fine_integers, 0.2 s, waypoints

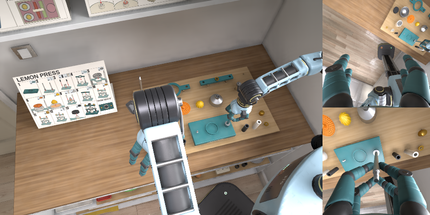R 384 -189 1045, 0 0 -100, -69 -73 0, 6, tips 18 -11 130, 19 11 130, -19 6 128, -19 -4 128. L 412 261 1467, 0 0 -100, 0 -100 0, 112, tips 19 66 131, 19 -66 131, -19 -66 131, -19 66 131. Base. Camera 270 383 2047, 33 -32 -89, -69 -73 0
38360,-18879,104547,-29161,11628,30,569,1830,-1077,12968,1857,1112,12990,-1857,607,12811,-1857,-426,12813,41178,26111,146727,31416,9,-8,11170,1857,6608,13105,1857,-6611,13103,-1857,-6610,13103,-1857,6611,13103,0,0,0

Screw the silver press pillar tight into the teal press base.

38795,-18541,104596,-27222,15678,-33,441,1829,-1129,12969,1857,1269,12994,-1857,662,12814,-1857,-580,12815,41207,26153,146702,31411,11,-14,11170,1857,6608,13105,1857,-6611,13103,-1857,-6610,13103,-1857,6611,13103,-3,2,0
